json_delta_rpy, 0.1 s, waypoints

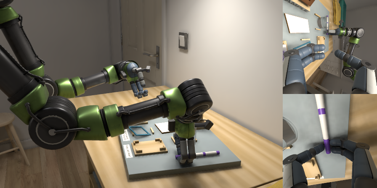R 630 -130 870, -1 0 -100, -3 -100 0, 13, tips 0 -21 129, 12 9 130, -12 10 130. L 564 125 1020, 26 -87 -42, -7 -45 89, 21, tips 0 20 130, 12 -19 131, -12 -19 131. Base. Camera 384 -812 1310, 17 94 -30, 98 -18 -2

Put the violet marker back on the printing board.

{"right": {"position": {"x": -0.2, "y": 0.0, "z": 4.7}, "rotation": {"roll": -0.1, "pitch": -0.1, "yaw": 0.1}, "grip": 0.55, "thumb": {"thumb_x": 0.0, "thumb_y": -33.3, "thumb_z": 13.8}, "index": {"index_x": 0.0, "index_y": 26.2, "index_z": 5.3}, "middle": {"middle_x": 0.0, "middle_y": 25.0, "middle_z": 4.1}}, "left": {"position": {"x": 1.6, "y": 10.2, "z": -3.3}, "rotation": {"roll": 9.9, "pitch": -11.8, "yaw": 2.0}, "thumb": {"thumb_x": 0.0, "thumb_y": -0.1, "thumb_z": 0.1}, "index": {"index_x": 0.0, "index_y": 0.6, "index_z": -0.2}, "middle": {"middle_x": 0.0, "middle_y": 0.5, "middle_z": -0.3}}}
